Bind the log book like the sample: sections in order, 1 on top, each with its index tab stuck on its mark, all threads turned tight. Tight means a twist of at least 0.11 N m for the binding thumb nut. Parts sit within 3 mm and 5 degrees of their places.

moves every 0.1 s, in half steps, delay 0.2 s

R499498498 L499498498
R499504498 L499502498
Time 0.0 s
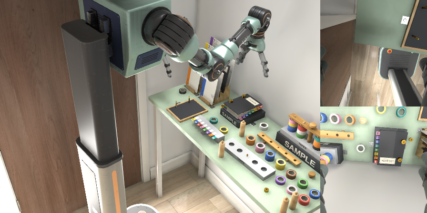C536 R597722625500600500438500579126t500425646i512574647m488574647e542689574 L496758686500600500562500421126t500575645i512426647m488426647e433713639

R499514498e502514501 L499514498e504516501
R499524498e504526501 L499526498e504530501
R499524498e504528501 L499524498e504530501
L501510498
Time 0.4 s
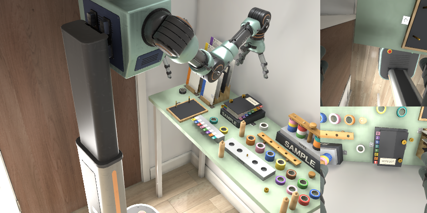C536 R597724625500600500438500579126t500425646i512574647m488574647e542691574 L496760686500600500562500421126t500575645i512426647m488426647e433714639

R499500498
hold
hold
hold
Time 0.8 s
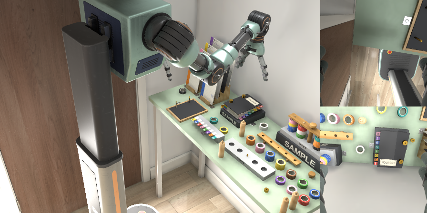C536 R597727625500600500438500579126t500425646i512574647m488574647e542694574 L496763686500600500562500421126t500575645i512426647m488426647e433718639

R503508488500504500500 L494504492
R506518477502508501500 L486510482
R510534455502516501500 L475520464500502500500
R514548433502524501500 L463526446
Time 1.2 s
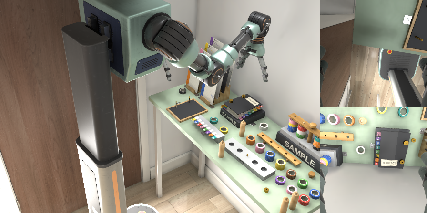C536 R598728624500600500440500580126t500425646i512574647m488574647e542695573 L496763685500600500562500421126t500575645i512426647m488426647e433718639

R511556414504532501500 L452524433500502500500
R507560396504538501500 L440522424500504500500
R497552389502540501500 L436512423
R485544386501540498500 L432504423500502500500
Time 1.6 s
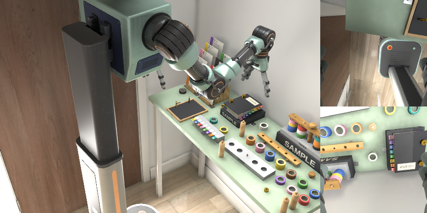C536 R600739610499600502456498590126t500425646i512574647m488574647e542703562 L487769674500600500561500420126t500575645i512426647m488426647e424719630

R478536388501540498500 L431500425
R477534388501538498500 L431502425
R478536388498534499500 L433504426
R481540387498532499500 L433504426
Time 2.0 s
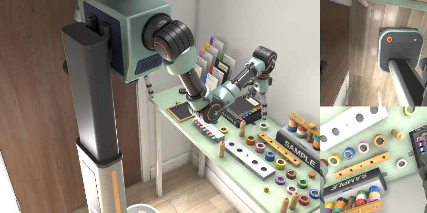C536 R597748586501600503485497599126t500425646i512574647m488574647e538713540 L473770658500600500559500420126t500575645i512426647m488426647e409716615

R481540387498530499500 L431502425
R478538388498526501500 L433500428
R475532400499522502500 L437498433501498502500
R476526415499520504500 L445496444
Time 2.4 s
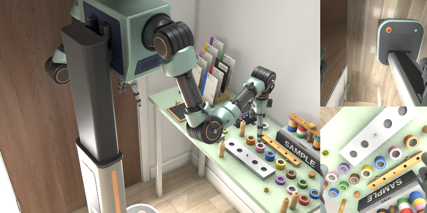C536 R593756562502600502508498600126t500425646i512574647m488574647e534715512 L459771642500600500559500420126t500575645i512426647m488426647e395707599

R481518439499514504500 L459496460
R490510462 L475498477
R495504486499502502500 L489500493
hold
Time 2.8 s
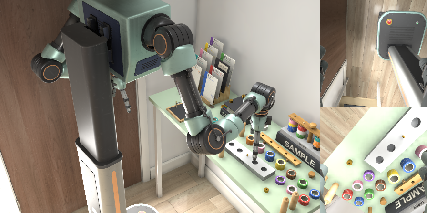C536 R589762545500600501520499598126t500425646i512574647m488574647e533707490 L448770631499600501560501420126t500575645i512426647m488426647e387695585

hold
hold
R498498499
hold
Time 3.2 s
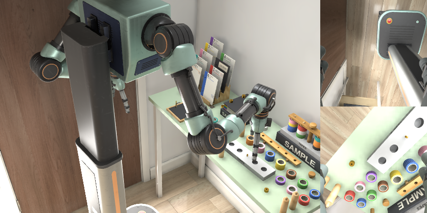C536 R589762544500600501521499598126t500425646i512574647m488574647e534706487 L448770631499600500560501420126t500575645i512426647m488426647e387694584

R496498499
hold
R498496499
hold
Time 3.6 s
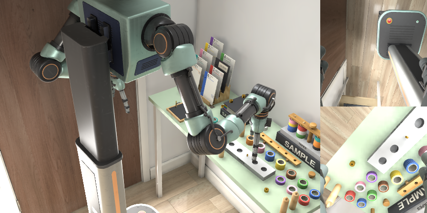C536 R588762544500600501521499598126t500425646i512574647m488574647e533706487 L448770630499600500560501420126t500575645i512426647m488426647e387694584

hold
hold
B500501503
B499506511
B498512523
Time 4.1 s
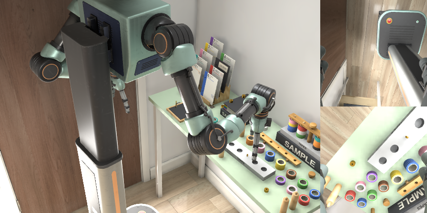C536 R588762544500600501521499598126t500425646i512574647m488574647e534705487 L448770630499600500560501420126t500575645i512426647m488426647e387694584

B497518535
R494496507499500498500 B496524546
B494529556
L496500501 B493533565
